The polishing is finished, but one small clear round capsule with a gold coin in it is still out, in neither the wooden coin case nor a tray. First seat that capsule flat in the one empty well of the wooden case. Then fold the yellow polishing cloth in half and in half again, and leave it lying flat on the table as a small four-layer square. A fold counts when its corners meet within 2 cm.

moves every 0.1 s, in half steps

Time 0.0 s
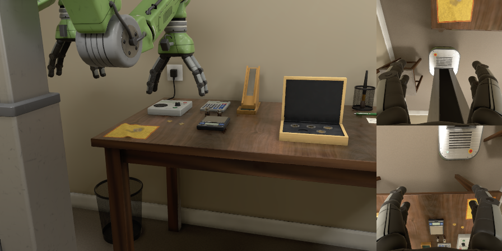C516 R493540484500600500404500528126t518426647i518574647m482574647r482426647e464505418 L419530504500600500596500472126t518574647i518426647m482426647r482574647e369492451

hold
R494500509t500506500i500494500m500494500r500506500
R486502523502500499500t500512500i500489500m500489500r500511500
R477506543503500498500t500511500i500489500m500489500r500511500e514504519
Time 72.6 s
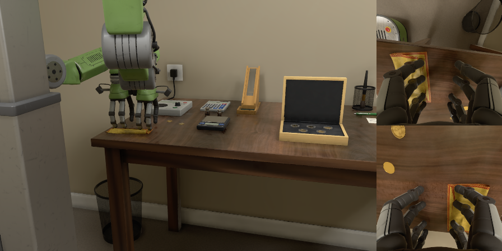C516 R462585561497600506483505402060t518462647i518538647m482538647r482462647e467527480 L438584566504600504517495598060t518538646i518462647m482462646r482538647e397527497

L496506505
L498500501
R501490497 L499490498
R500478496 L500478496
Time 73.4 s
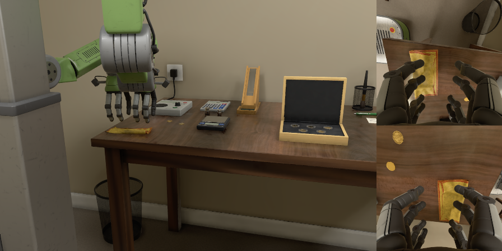C516 R460574553497600506483506402060t518462647i518538647m482538647r482462647e467527475 L436575559504600505517494598060t518538646i518462647m482462646r482538647e395527492

R492476460 L493474462
R496492486
L500502500
R501502502
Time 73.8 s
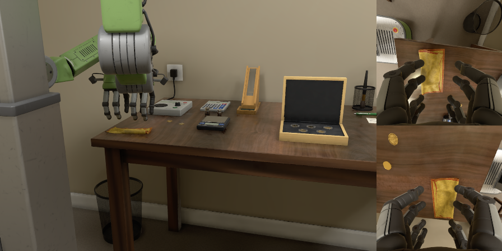C516 R460573550497600506483505402060t518462647i518538647m482538647r482462647e466527471 L435573557504600505517495598060t518538646i518462647m482462646r482538647e394527489

hold
L500496496
hold
hold
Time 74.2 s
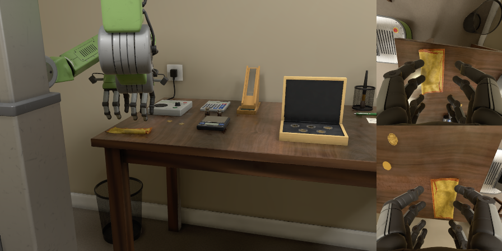C516 R460573550497600506483505402060t518462647i518538647m482538647r482462647e466527471 L435572556504600505517495598060t518538646i518462647m482462646r482538647e394527489

R503508512501500502500 L504508510499500498500
R504516526501500506500 L507516522499500494500
R503520536501500509500 L509520530499500491500
R504522537501500509500 L509522532500500488500
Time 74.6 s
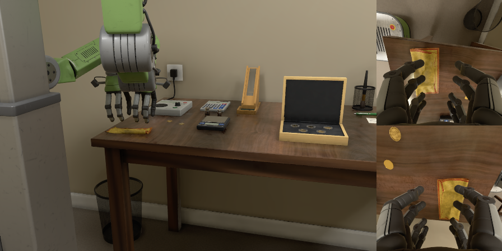C516 R460576556492600506483504402060t518462647i518538647m482538647r482462647e467527475 L437576561508600503517495598060t518538646i518462647m482462646r482538647e394527492

R505522535504500510500 L509522530500500488500
R503522531504500507500 L509522525499500491500
R503520520503502505500 L505520516
R501518506 L501516506501500497500
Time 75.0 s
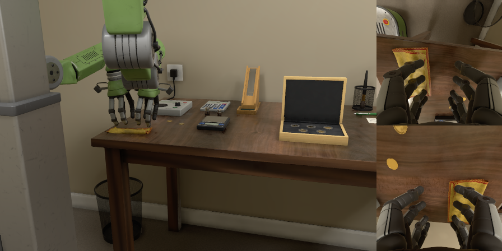C516 R461582562487599507482505402060t518462647i518538647m482538647r482462647e469526481 L439581567513599502517495598060t518538646i518462647m482462646r482538647e395528497

R500516500 L498516501
R499514498 L497514499
R499508498 L494508501
L491500501
